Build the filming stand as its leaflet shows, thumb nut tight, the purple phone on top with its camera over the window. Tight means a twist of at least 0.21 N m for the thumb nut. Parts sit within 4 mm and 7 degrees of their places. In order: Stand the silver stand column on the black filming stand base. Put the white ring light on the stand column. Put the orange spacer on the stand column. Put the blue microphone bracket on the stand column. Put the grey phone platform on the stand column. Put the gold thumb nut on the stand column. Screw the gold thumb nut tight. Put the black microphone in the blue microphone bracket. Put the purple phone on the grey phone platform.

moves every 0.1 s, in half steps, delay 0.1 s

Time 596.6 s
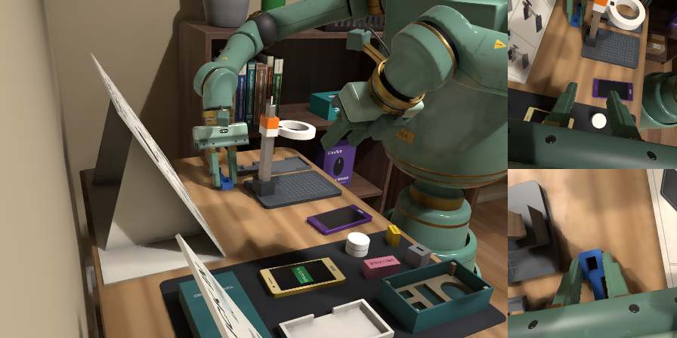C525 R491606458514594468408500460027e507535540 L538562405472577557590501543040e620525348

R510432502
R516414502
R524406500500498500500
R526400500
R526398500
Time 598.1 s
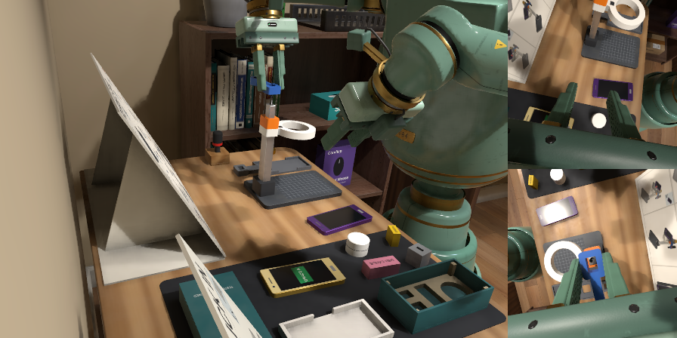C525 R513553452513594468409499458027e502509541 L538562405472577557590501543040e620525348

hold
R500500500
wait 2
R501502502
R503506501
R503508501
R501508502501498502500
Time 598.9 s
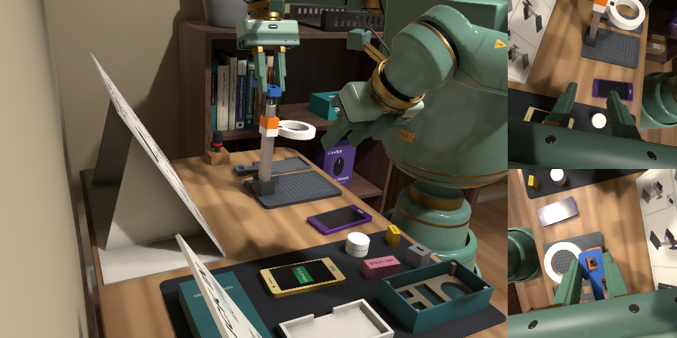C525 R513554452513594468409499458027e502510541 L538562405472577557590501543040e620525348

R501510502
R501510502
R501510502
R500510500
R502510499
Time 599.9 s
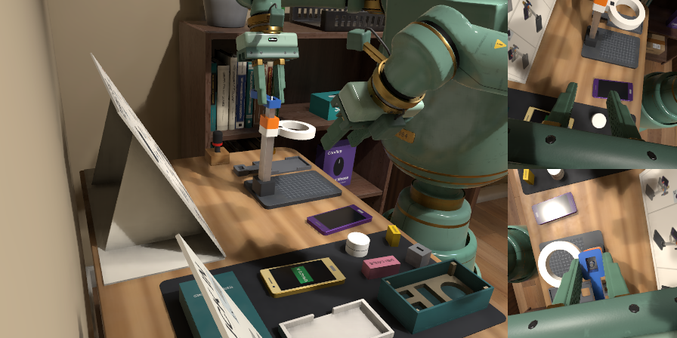C525 R513560452513594468410498457027e502513541 L538562405472577557590501543040e620525348

R500510500
R501510502
R501510502
R501510502
R500510500
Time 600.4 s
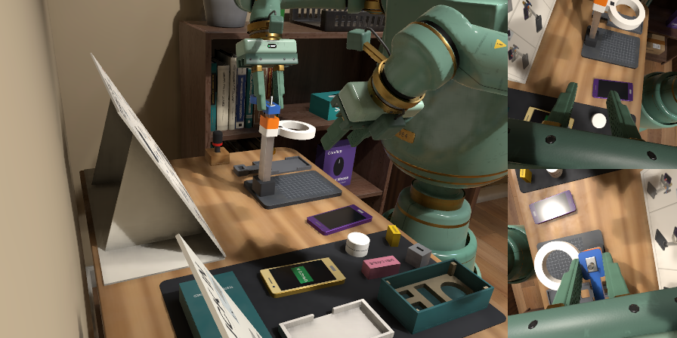C525 R513563452513594468410498457027e503514542 L538562405472577557590501543040e620525348

R500510500
R500508500
R500506500
R502504499
hold
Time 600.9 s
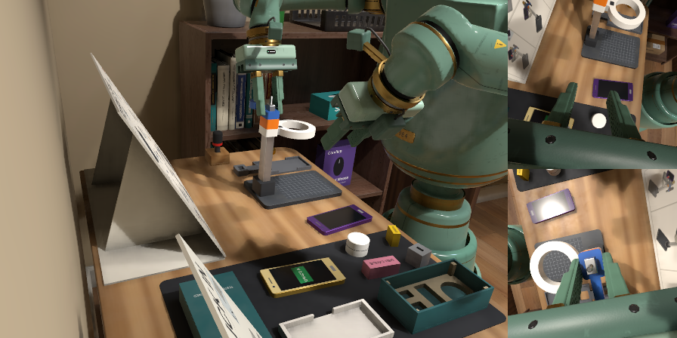C525 R513565452513594468410498457027e503515541 L538562405472577557590501543040e620525348

hold
hold
R500500500
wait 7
R500500500500500500515
R500500500500500500513
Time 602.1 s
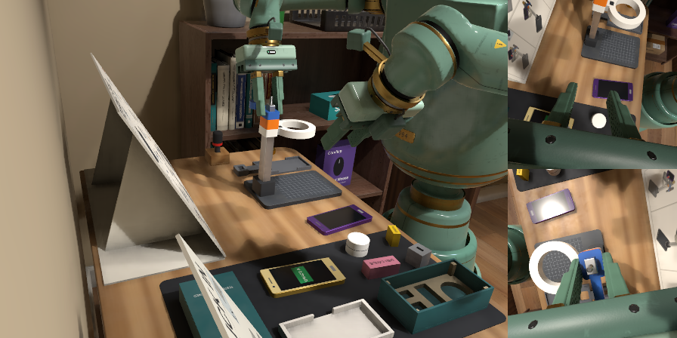C525 R513565452513594468410498457042e503515541 L538562405472577557590501543040e620525348

hold
hold
R501496502
R501486506
R497474514502504499500
R489464525508514503500
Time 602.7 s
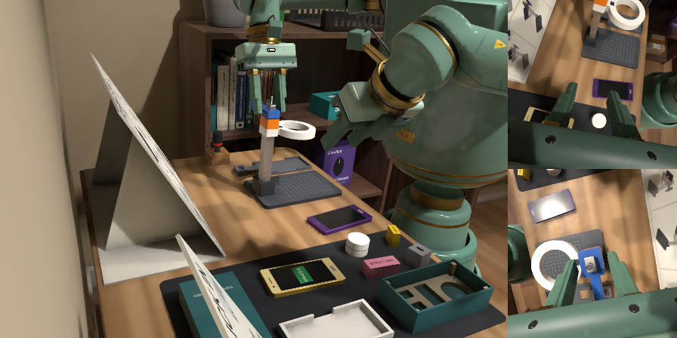C525 R512563453513594469409499459040e503514542 L538562405472577557590501543040e620525348

R482460534518528505503
R475462544527540506500
R471468550534550507500
R468478551537554504500
R463488551538556501504
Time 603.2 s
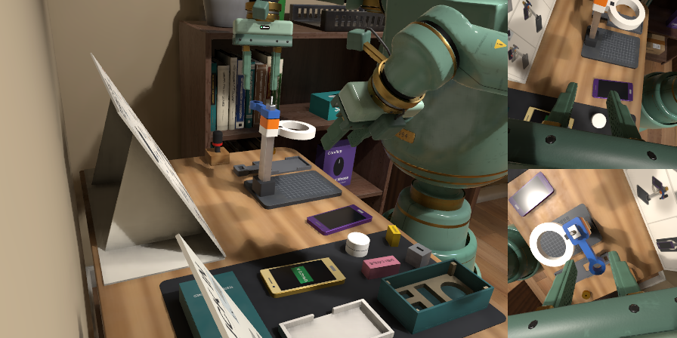C525 R505554464500599490400500494043e502502542 L538562405472577557590501543040e620525348

R457506547538556497500
R452524541537554495500
R447544534535554491500
R442558532534554487504
R440570528532554484500
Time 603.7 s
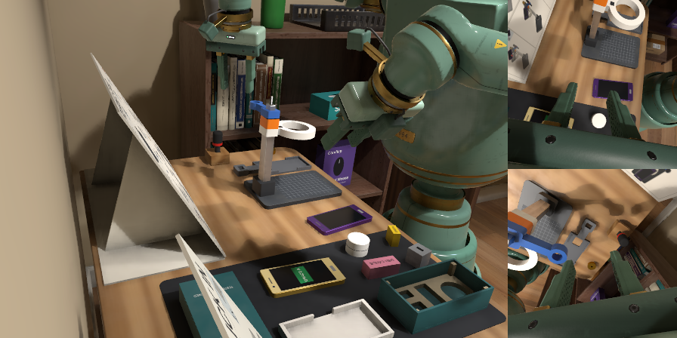C525 R492562474511597521410501543051e502501533 L538562405472577557590501543040e620525348

R447574523531554482500
R462570519528554479500
R486568513525552478504
R517576510519544479500
R544582505515538480500
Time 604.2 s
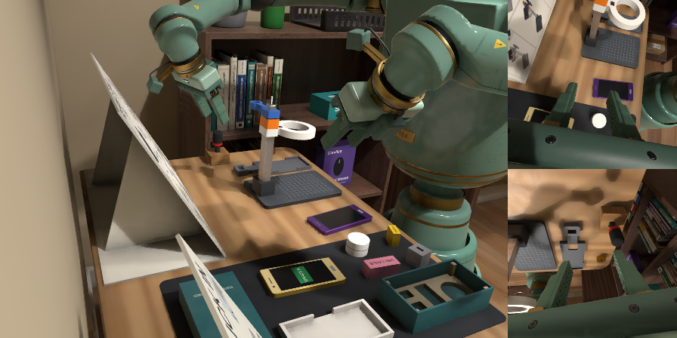C525 R486581478542585531440501580055e504514517 L538562405472577557590501543040e620525348

R564576502512532484500
R574560498509526485500
R560538498504518489500
R537522499502512495500
R517510499501506497500
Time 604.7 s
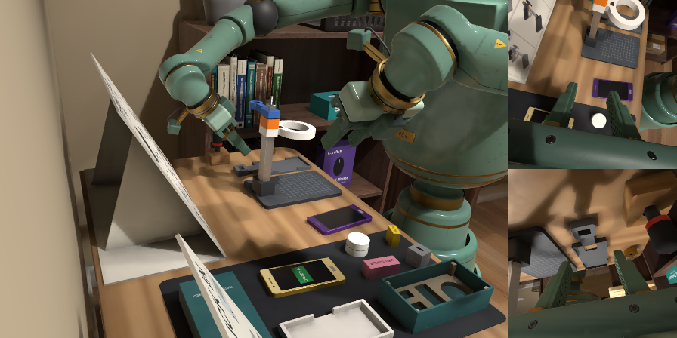C525 R500595478558577526458500591055e505526520 L538562405472577557590501543040e620525348

hold
hold
R500502500
R500514500
R503528501
R503538501
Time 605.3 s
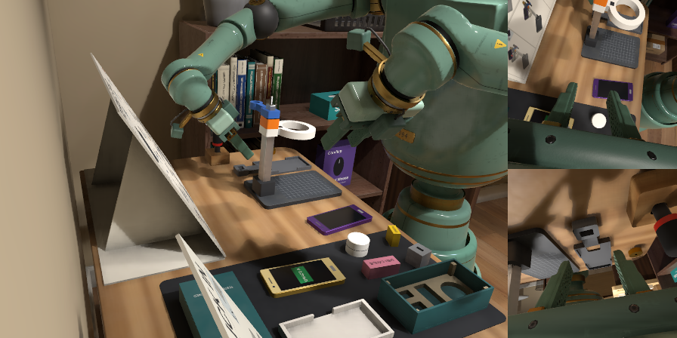C525 R501598478559576526459501591055e506528519 L538562405472577557590501543040e620525348

R502542499
R500538500
R500530500
R501518502
R500508500
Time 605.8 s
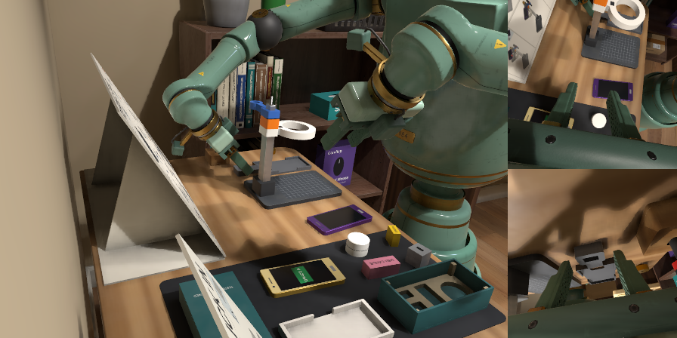C525 R501607478559576526459500591055e508534515 L538562405472577557590501543040e620525348

hold
hold
hold
R501498502500500500467
hold
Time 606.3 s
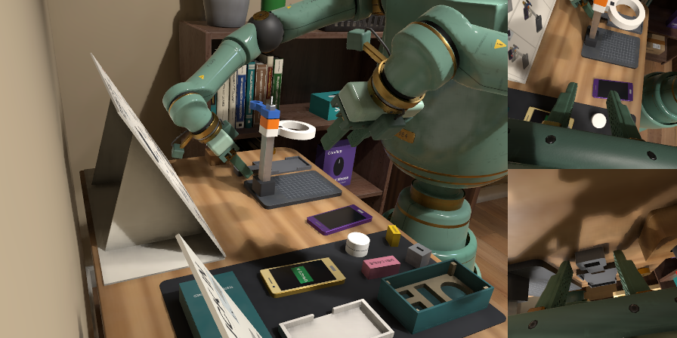C525 R501608478559576526459501591054e509534515 L538562405472577557590501543040e620525348

hold
hold
R500492500
R500478500
R497458499
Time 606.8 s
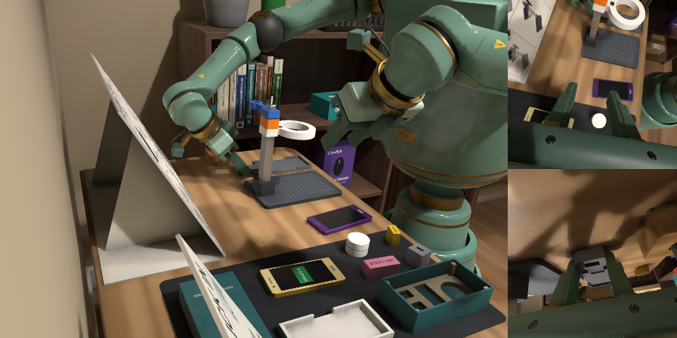C525 R501606478559576526459500591033e508533516 L538562405472577557590501543040e620525348

R493436499
R488416497
R482402495
R483396496
R491392500e489442516
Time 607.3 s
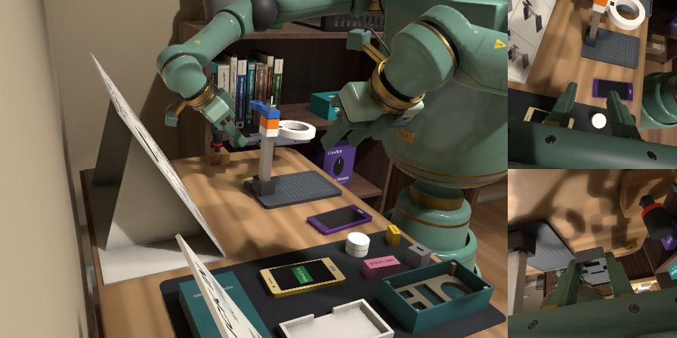C525 R497584477558577526459500591033e504519520 L538562405472577557590501543040e620525348

R506394504
R525398511
R547408519500500500500
R565416524
R575428511
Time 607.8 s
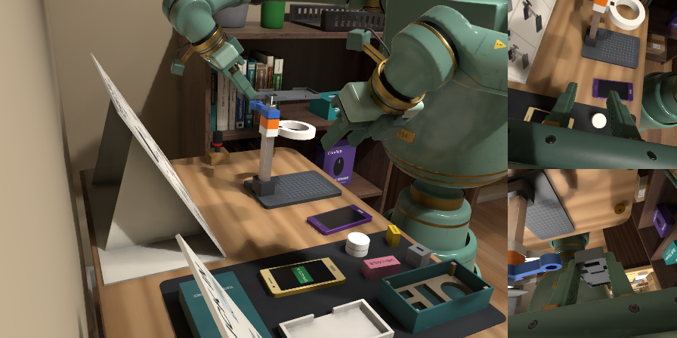C525 R505558481557578526459500591033e502506533 L538562405472577557590501543040e620525348

R575438487499498498500
R556456454
R528482418
R504504400
R493514398
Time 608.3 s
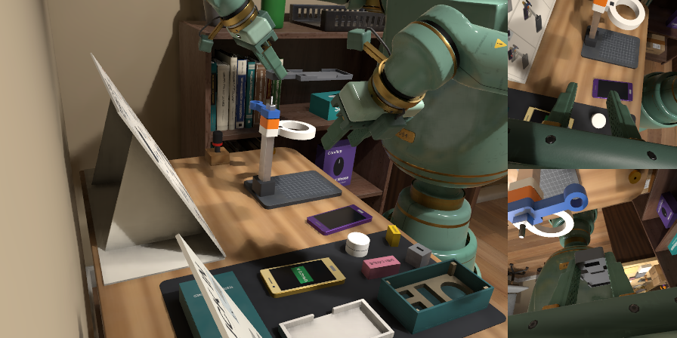C525 R516550466558577527458500591033e503504522 L538562405472577557590501543040e620525348

R492516416
R495512443
R497506469499500503500
R497502488
hold
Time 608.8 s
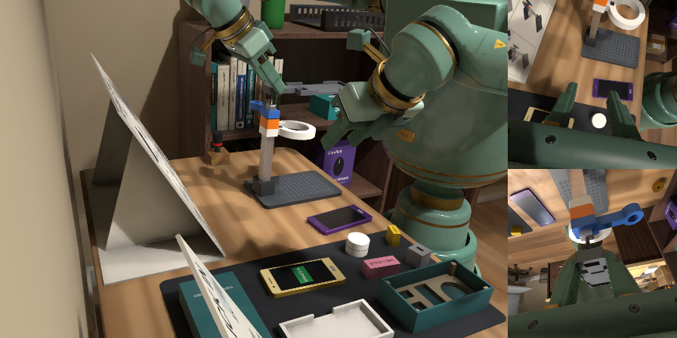C525 R515552453557578527458500591033e506504507 L538562405472577557590501543040e620525348

hold
hold
R502502499
R503506501
R501508502
R501508502
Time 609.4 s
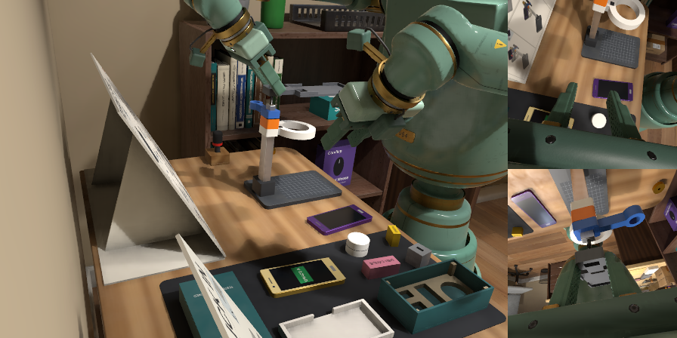C525 R515553453557578527458500591033e506505507 L538562405472577557590501543040e620525348

R500508500
R500510500
R500510500
R501510502
R503510501
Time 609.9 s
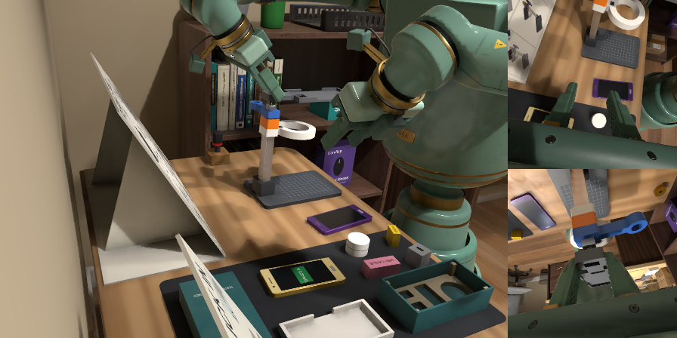C525 R515556453557578526458500591033e506507506 L538562405472577557590501543040e620525348

R503510501
R500510500
R500510500
R500510500
R501508502
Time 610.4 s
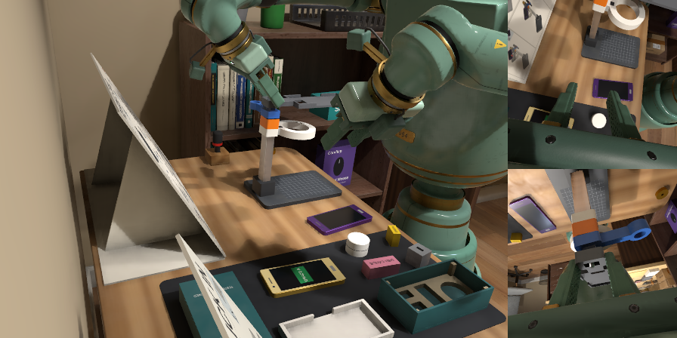C525 R515559453557578526458500591033e506508506 L538562405472577557590501543040e620525348

R501508502
R501508502
R500506500
hold
hold
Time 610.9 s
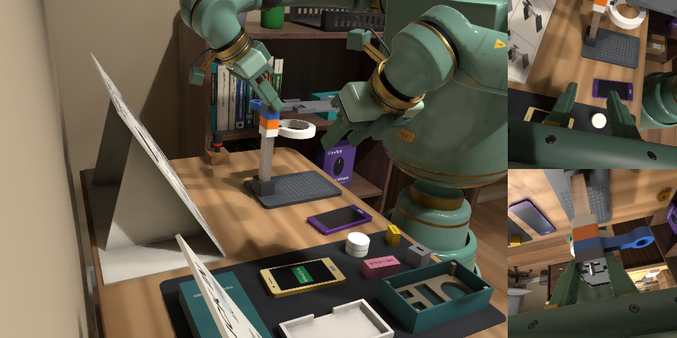C525 R514561453557578526458500591033e507509506 L538562405472577557590501543040e620525348

R503502501500498500514
R503502501500498500512
hold
hold
R500496500
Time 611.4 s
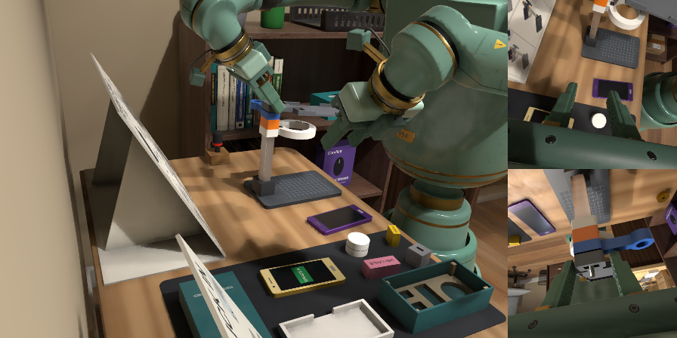C525 R515561453557578527457500590045e507509506 L538562405472577557590501543040e620525348

R492486497
R483474496500498500500
R484464507497484503500
R485458520496466506500
R489456535493450510500
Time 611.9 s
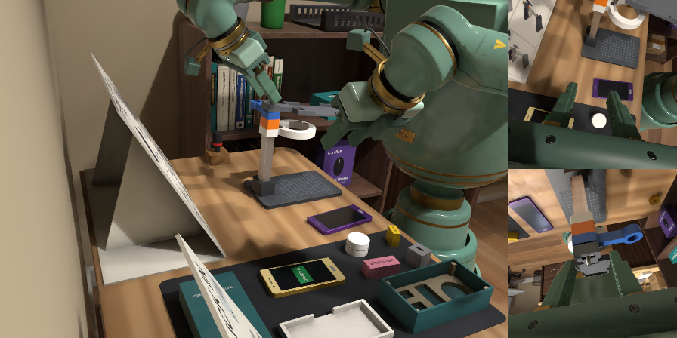C525 R511554454552579532446501584045e508502504 L538562405472577557590501543040e620525348

R496456545491440510500
R496458550491436510500
R494460551491434508503e500444539
R497472554488434507500e496456550
R497486554487434506500e494468555
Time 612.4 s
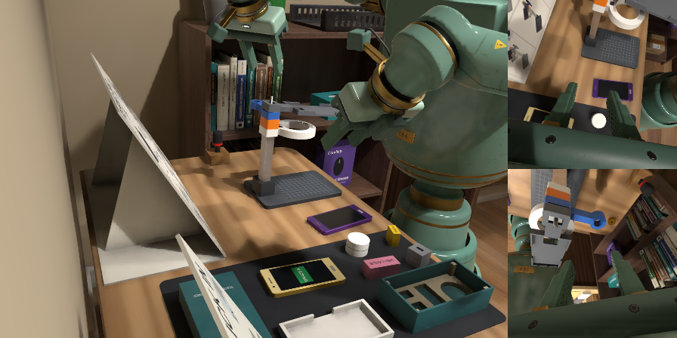C525 R510545467521587545409501541048e507487513 L538562405472577557590501543040e620525348

R499502546486434504500
R499518538486434502500
R500536535487434501500
R501548537487436499500
R503554538488436497500
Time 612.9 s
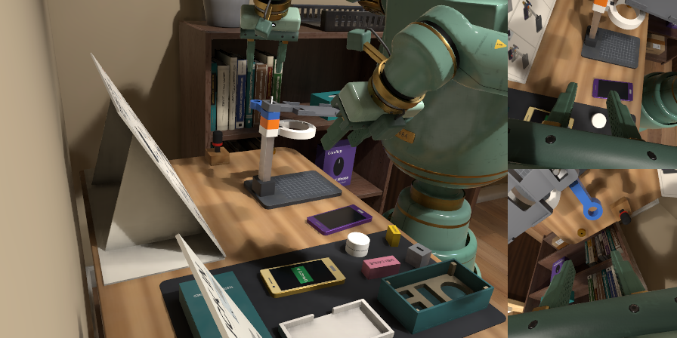C525 R509551478493592538402500481048e505486528 L538562405472577557590501543040e620525348

R506556539487436495500
R508558538486436493500
R508558538488436492500
R508556538490436491500
R510558537491436489500
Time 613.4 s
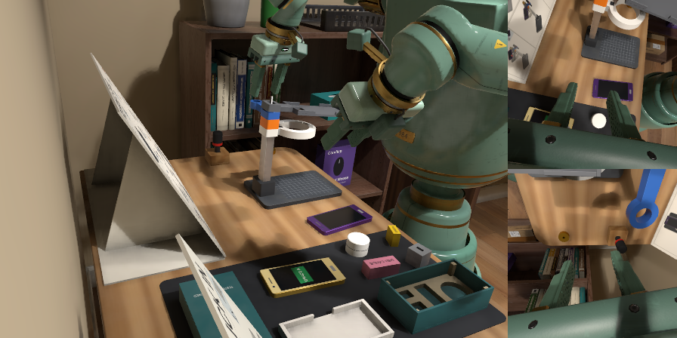C525 R511567488482597518430500429048e504493545 L538562405472577557590501543040e620525348

R510558537491436489500
R511556539493436488500
R513556540494434487500
R513558540496434486503
R513556540498436486500
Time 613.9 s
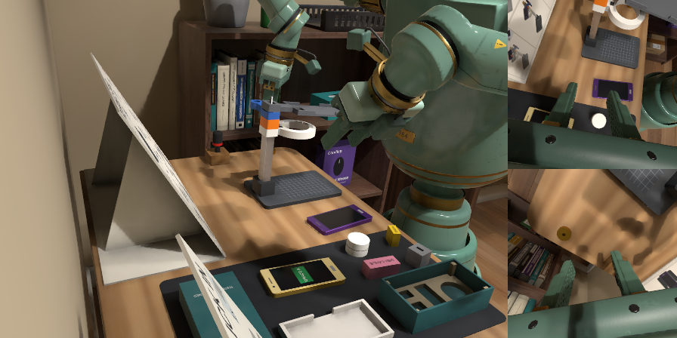C525 R514583498488599502484500401052e508501563 L538562405472577557590501543040e620525348

R513554540500438485500
R513552540501440487500
R511546535502448490500
R508536529503458492500e511522519
R507526521504468494500e509526516
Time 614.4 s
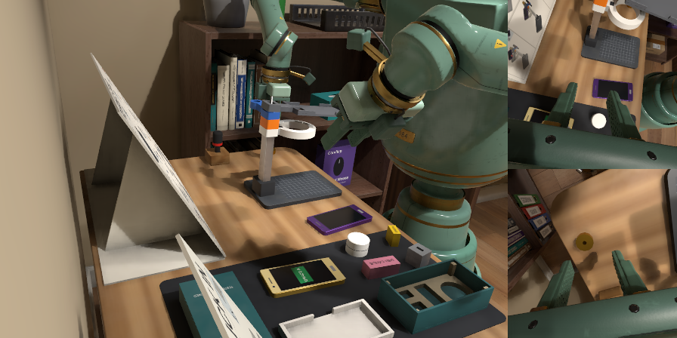C525 R517595507499600499534500406051e512507572 L538562405472577557590501543040e620525348

R503514512501482497500
R502504504
hold
hold
R501514502
R501530502
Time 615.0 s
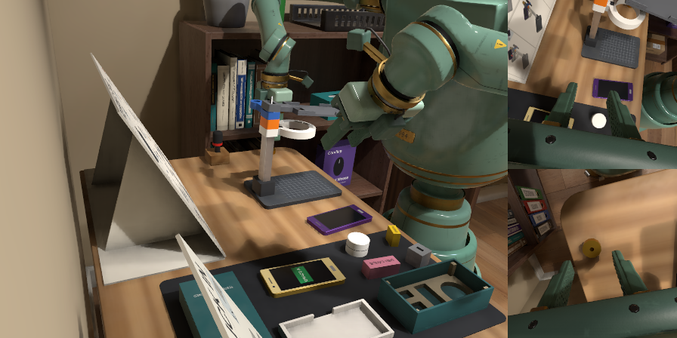C525 R517598509500600499541499409051e513509573 L538562405472577557590501543040e620525348

R503542501
R502544499500502500500
R502540499
R501530502
R501518502
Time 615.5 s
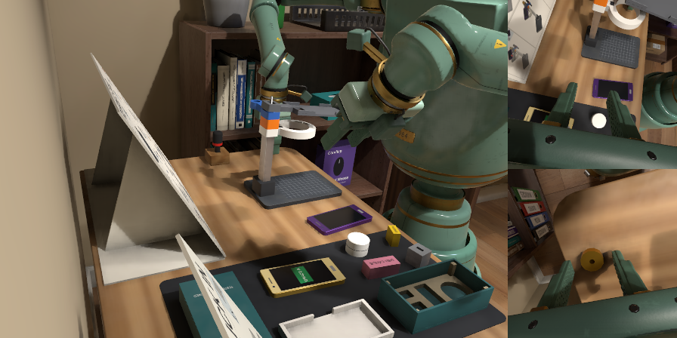C525 R517608509501600500540500408051e511515570 L538562405472577557590501543040e620525348

R500506500500500500468
hold
hold
hold
R501498502
R502486499
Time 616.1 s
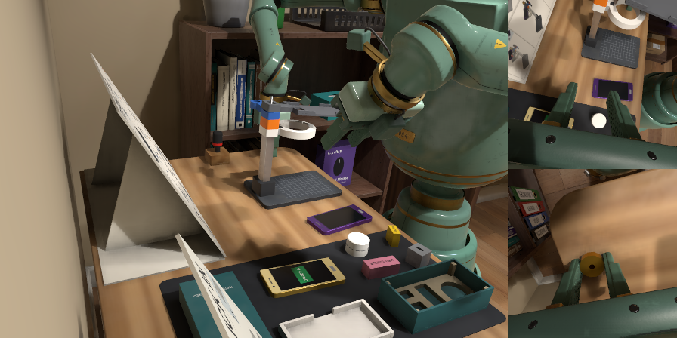C525 R517610509501600500540500408029e511515569 L538562405472577557590501543040e620525348

R500468496
R500448485500498500500
R502432469500496500500
R500422450500494500500
R499416437500490500500
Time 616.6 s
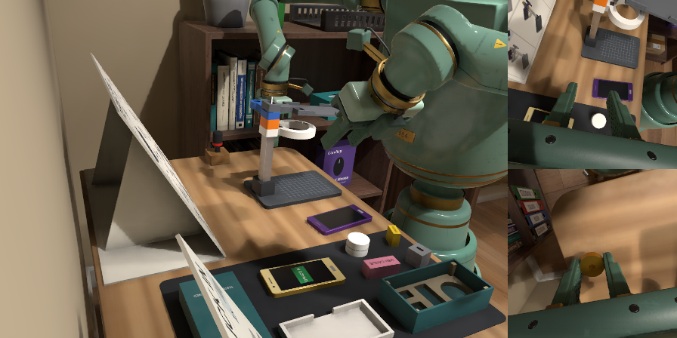C525 R517598504500600499542499409029e510508567 L538562405472577557590501543040e620525348

R499414433502490499500
R501414432502490499500
R501414432500490500500
R500412430498490501500
R500414430500490500500
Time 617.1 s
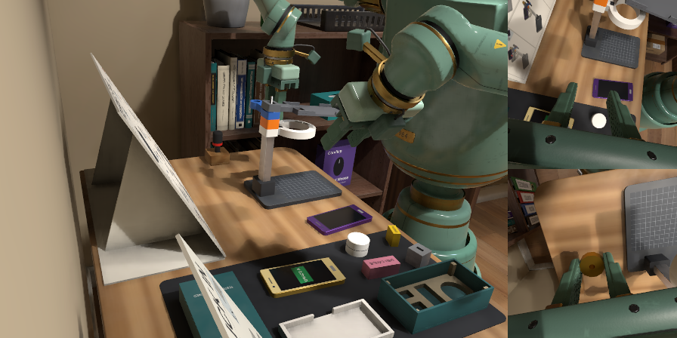C525 R517575486500600500550500414029e505496553 L538562405472577557590501543040e620525348

R499418428500490500500
R496426421500482500500
R490438413498472501500
R485458406499462503500
R484476409499456503500
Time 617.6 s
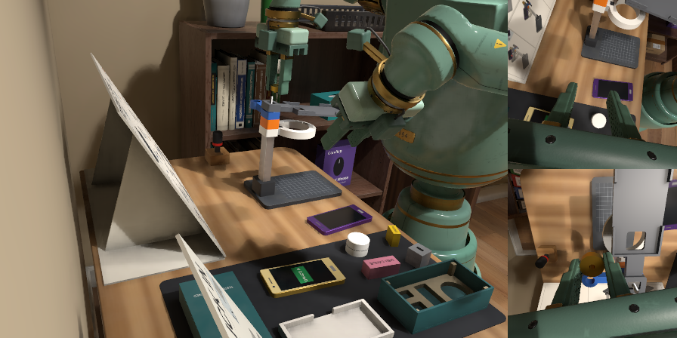C525 R515556465500600500565500424029e505486532 L538562405472577557590501543040e620525348

R487490429499462503500
R491498454496474502500
R494502481496486502500
hold
hold
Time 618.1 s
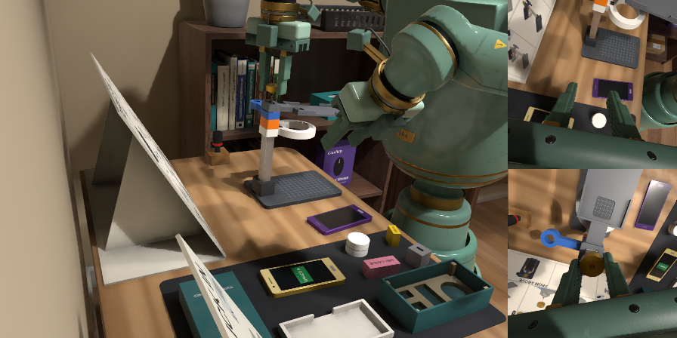C525 R513554452499600499582500443029e506485523 L538562405472577557590501543040e620525348

hold
hold
R501504502
R499506503502500499500
R499508503
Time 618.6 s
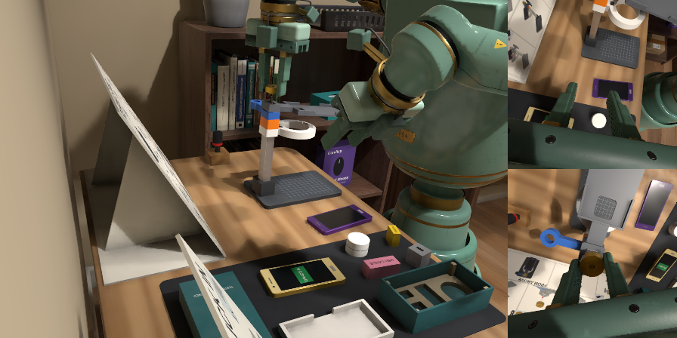C525 R513555452499600499582500443029e505486523 L538562405472577557590501543040e620525348

R500508500
R502508499
R502508499
R500510500
R501510502
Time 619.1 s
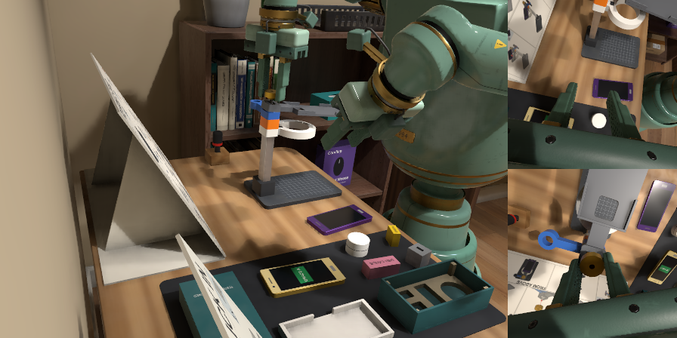C525 R513557452499600500582501443029e505487522 L538562405472577557590501543040e620525348

R501508502
R500504500
R500504500
R501498502
hold
hold
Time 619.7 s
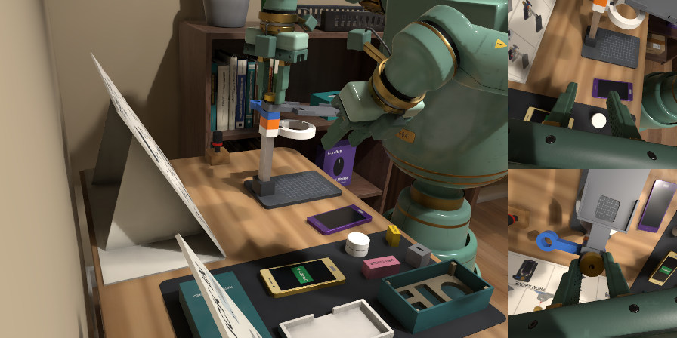C525 R513558452499600500582500443029e505487522 L538562405472577557590501543040e620525348

hold
hold
hold
R500500500500548500500
R500500500500594500500
R501500502498612501500
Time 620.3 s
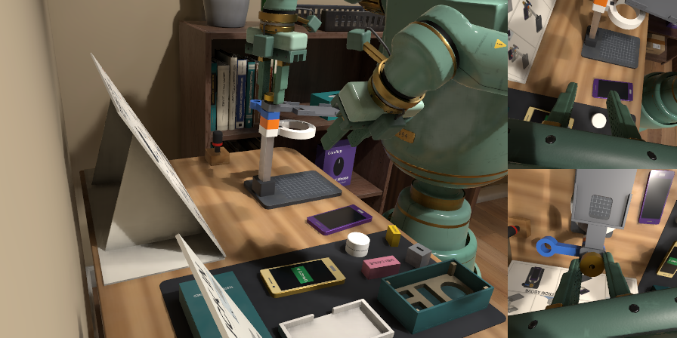C525 R512558452499600500558501419029e505488522 L538562405472577557590501543040e620525348

R499500503497612499500
R500500504497614499500
R502500504497614499500
R501500502499614498500
R501500502499612498500
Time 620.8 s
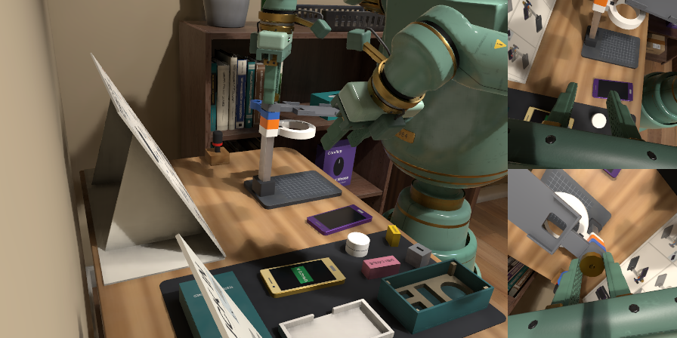C525 R512558452499600500459499409029e504492523 L538562405472577557590501543040e620525348

R503500503500612500500
R503500503498612501500
R503500503497614499500
R503500501497614499500
R503500501499612498500e496528502
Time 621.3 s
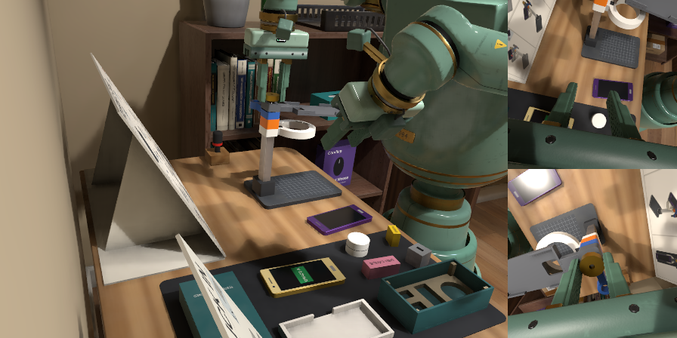C525 R513558453499600499401499489029e503497524 L538562405472577557590501543040e620525348

R503500501499614498500
R503500501497614499500
R504500498498614501500
R502500499500612500500
R502500499499612498500
